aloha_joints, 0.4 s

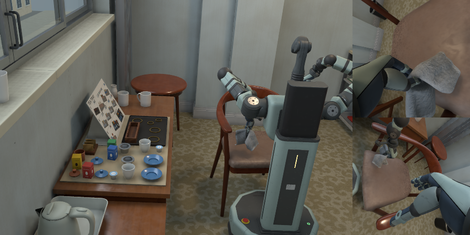R joints 158 53 73 127 67 -41 -51, 334 -160 924, -11 -14 -98, 64 75 -18, 81, tips 13 -10 103, 18 89 104, 3 90 105, -11 90 102. L joints 116 30 47 131 50 20 -29, 374 143 611, -22 24 -95, -84 45 31, 0, tips 16 -34 104, 19 -45 106, 3 -41 106, -10 -37 102. Torso joints 482. Base. Camera -1752 633 1678, 91 -1 -42, 1 -100 4
[2.019, 0.519, 0.825, 2.290, 0.871, 0.355, -0.508, 0.00, 0.016, -0.034, 0.104, 0.019, -0.045, 0.106, 0.003, -0.041, 0.106, -0.010, -0.037, 0.102, 2.755, 0.923, 1.273, 2.219, 1.171, -0.723, -0.897, 1.00, 0.013, -0.010, 0.103, 0.018, 0.089, 0.104, 0.003, 0.090, 0.105, -0.011, 0.090, 0.102, 0.482, 0.000, 0.000, 0.000]

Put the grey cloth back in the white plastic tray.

[2.037, 0.533, 0.822, 2.332, 0.916, 0.321, -0.485, 0.00, 0.019, -0.074, 0.077, 0.014, -0.017, 0.090, 0.005, -0.028, 0.098, -0.010, -0.038, 0.102, 2.753, 0.925, 1.272, 2.221, 1.170, -0.721, -0.896, 1.00, 0.013, -0.010, 0.103, 0.018, 0.089, 0.104, 0.003, 0.090, 0.105, -0.011, 0.090, 0.102, 0.483, 0.000, 0.000, 0.000]
